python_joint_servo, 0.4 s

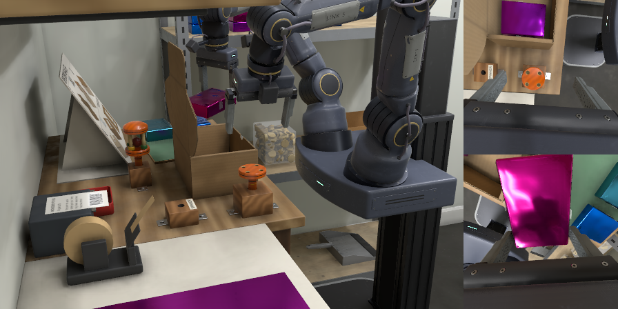R joints -5 25 34 88 -33 91 7, 417 -104 176, -5 -12 -99, 60 -80 6, 91. L joints 5 12 -6 83 1 85 -100, 435 287 189, 0 -34 -94, -100 0 0, 110. Torso joints 464. Base. Camera 747 1219 479, -25 -91 -34, -96 27 -3
right.servo_j([-0.082, 0.438, 0.594, 1.539, -0.567, 1.594, 0.131])
right.gripper.move(0.091)
left.servo_j([0.084, 0.201, -0.096, 1.456, 0.020, 1.485, -1.753])
left.gripper.move(0.110)
torso.move(0.464)
base.move(0.000, 0.000, 0.000)

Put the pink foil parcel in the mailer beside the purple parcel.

right.servo_j([-0.268, 0.581, 0.562, 1.393, -0.566, 1.676, 0.548])
right.gripper.move(0.070)
left.servo_j([0.084, 0.200, -0.096, 1.454, 0.020, 1.487, -1.753])
torso.move(0.463)
base.move(0.000, 0.000, -0.001)
